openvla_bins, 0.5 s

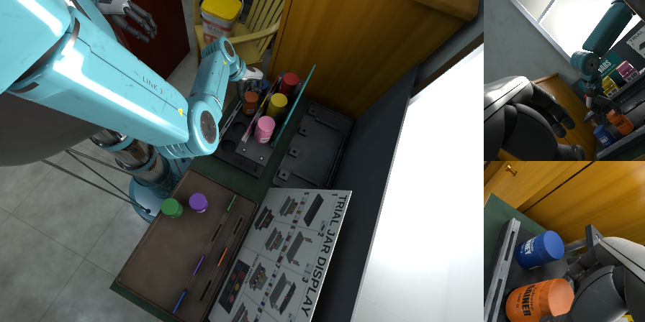R 33 -223 749, 6 55 83, 84 -48 25, 29, tips 15 16 124, 15 75 125, 6 45 62. L -286 -383 658, 59 42 69, -77 6 63, 22, tips 15 -28 125, 21 -65 125, 4 -65 126. Base. Camera 1578, 7 -35 -93

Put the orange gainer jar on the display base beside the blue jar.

129 130 135 128 126 129 37 128 128 128 128 128 128 128 128 128 128 128 128 128 128 128 58 128 128 128 128 128 128 128 128 128 128 128 128
